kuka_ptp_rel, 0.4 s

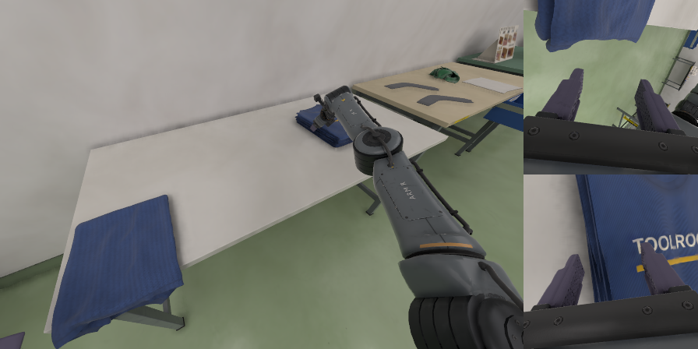R joints 100 51 -124 17 -45 12 -108, 618 -830 868, 48 -48 -73, -16 -87 47, 71. L joints 115 55 -116 83 -67 65 -66, 502 268 908, -20 -76 -62, -16 -60 79, 65. Torso joints 198. Base. Head -43 46. Camera 219 -55 1333, 51 -47 -72, -68 -73 0

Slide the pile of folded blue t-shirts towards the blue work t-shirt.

R: PTP_REL {A1 -1.43, A2 -0.24, A3 -0.26, A4 0.17, A5 0.42, A6 -0.64, A7 -0.78}
L: PTP_REL {A1 0.05, A2 -0.05, A3 -0.07, A4 -0.09, A5 -0.05, A6 0.06, A7 -0.09}
